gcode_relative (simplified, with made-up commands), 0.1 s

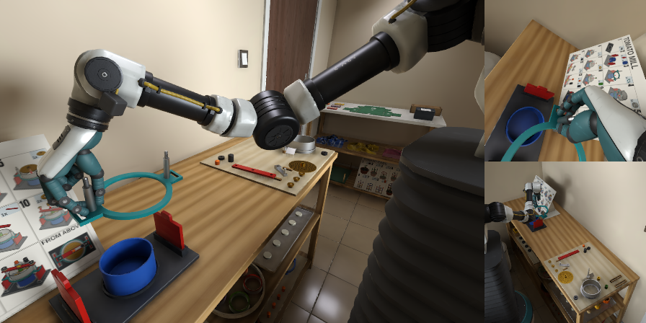R 544 -490 182, -18 0 -98, 98 1 -18, 10, tips 15 34 125, 25 60 127, 6 58 123, -10 43 56, -22 41 51. Base. Camera 560 -50 425, -59 -69 -41, -77 64 2

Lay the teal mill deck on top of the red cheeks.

G91 G1 X1.1 Y1.4 Z-0.7 A0.0 B0.0 C0.0 S0.0
